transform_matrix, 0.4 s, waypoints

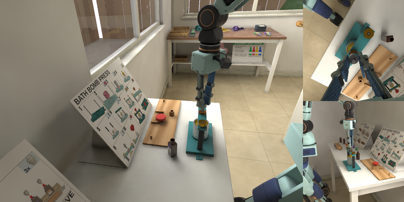R 354 -182 180, 0 0 -100, 66 75 0, 25. Base. Camera 387 431 533, 22 -83 -50, -97 -23 -5
matrix: -0.751 0.660 0.005 0.354 0.660 0.751 0.000 -0.182 -0.004 0.003 -1.000 0.180; gripper: 0.025
base: 0.000 0.000 0.000

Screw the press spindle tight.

matrix: -0.608 0.794 0.006 0.354 0.794 0.608 -0.002 -0.181 -0.005 0.003 -1.000 0.174; gripper: 0.000
